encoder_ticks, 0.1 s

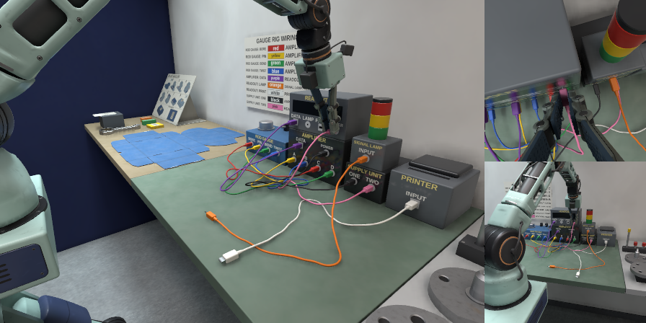R joints 17 43 17 68 -10 49 -1, 738 -75 182, 38 2 -92, 0 -100 -2, 12. Torso joints 305. Base. Camera 131 -537 355, 54 77 -35, 81 -58 -3
2243,2536,2240,2818,1930,2600,2032,12,305,0,0,2048

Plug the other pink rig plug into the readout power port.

2237,2553,2239,2792,1928,2602,2032,0,305,0,0,2048
